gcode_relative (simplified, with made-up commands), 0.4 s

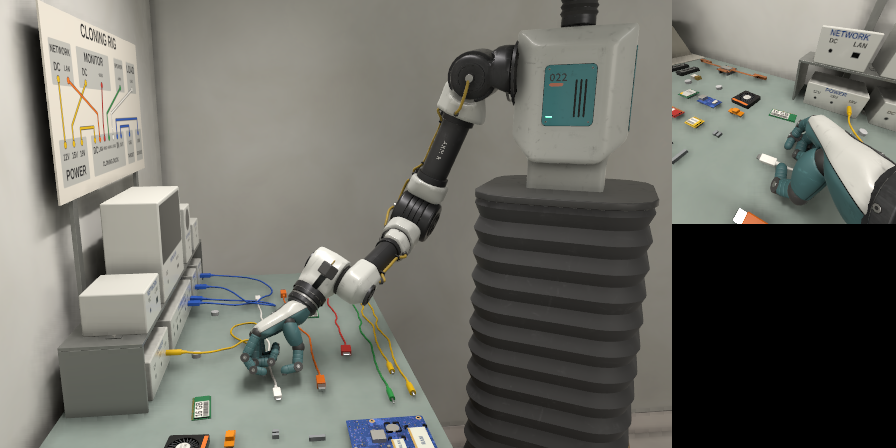R 451 -401 20, 43 29 -86, 65 -76 7, 12, tips 17 28 106, 18 66 107, 7 43 75, -10 40 66, -21 39 59. Base. Camera 1148 85 470, -87 -45 -21, -46 89 0

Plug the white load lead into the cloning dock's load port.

G91 G1 X3.1 Y4.3 Z-4.3 A0.0 B0.0 C0.0 S12.0
